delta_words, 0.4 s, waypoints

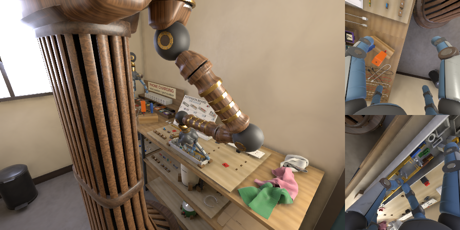R 138 631 925, 29 94 20, 72 -35 59, 0, tips 0 -9 179, 135 0 167, 0 10 179, -135 0 166. L -331 332 1352, 0 100 0, 16 0 -99, 195, tips 0 110 179, 110 0 179, 0 -110 179, -110 0 179. Camera 677, 0 37 93, 100 0 0

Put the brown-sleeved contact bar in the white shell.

R down 3 tipaway 1t500502499i505500496m500497498r496500497 L right 0
